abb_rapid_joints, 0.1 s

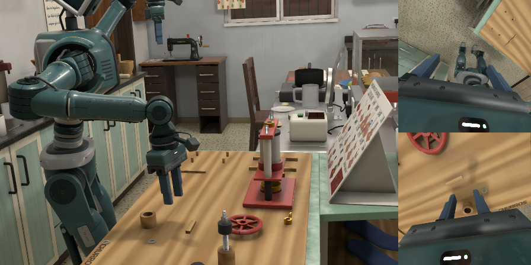R joints 103 107 -111 101 -97 78 -152, 291 -587 988, 7 -4 -100, -54 -84 0, 40. L joints 143 43 -103 114 -45 98 -111, 316 157 1295, 0 0 -100, 0 -100 0, 110. Torso joints 484. Base. Camera 243 -1668 1442, 11 96 -27, 99 -13 -6
T_ROB_R: MoveAbsJ [103.0,106.9,-110.7,100.7,-97.4,78.2,-152.5], vmax, fine, tool0;
T_ROB_R: g_MoveTo 40.4;
T_ROB_L: MoveAbsJ [143.1,43.4,-102.5,113.5,-45.4,97.9,-110.9], vmax, fine, tool0;
T_ROB_L: g_MoveTo 110.0;
Set_torso [483.5];
Set_base [0.0,0.0,0.0];

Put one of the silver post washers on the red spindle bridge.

T_ROB_R: MoveAbsJ [102.7,110.9,-114.1,97.4,-96.8,76.2,-157.8], vmax, fine, tool0;
T_ROB_L: MoveAbsJ [143.0,43.4,-102.6,113.6,-45.6,97.8,-110.8], vmax, fine, tool0;
Set_torso [484.7];
